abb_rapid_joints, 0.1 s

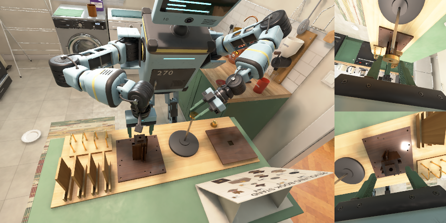R joints 118 51 -90 110 95 -93 59, 471 -244 204, 0 0 -100, 0 -100 0, 75. L joints 160 21 -144 116 17 20 -90, 439 8 254, 3 -72 -70, 100 5 -1, 41. Torso joints 437. Base. Camera 880 -309 749, -66 27 -70, 25 96 13
T_ROB_R: MoveAbsJ [118.5,50.9,-89.7,109.5,94.6,-93.0,58.6], vmax, fine, tool0;
T_ROB_R: g_MoveTo 74.7;
T_ROB_L: MoveAbsJ [160.3,21.0,-143.8,116.2,17.4,20.3,-90.1], vmax, fine, tool0;
T_ROB_L: g_MoveTo 40.9;
Set_torso [436.6];
Set_base [0.0,0.0,0.0];

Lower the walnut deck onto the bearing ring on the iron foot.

T_ROB_R: MoveAbsJ [118.3,50.9,-89.7,109.5,94.5,-92.9,58.6], vmax, fine, tool0;
T_ROB_L: MoveAbsJ [157.6,21.9,-142.8,115.7,13.5,20.2,-89.1], vmax, fine, tool0;
T_ROB_L: g_MoveTo 29.6;
Set_torso [437.6];
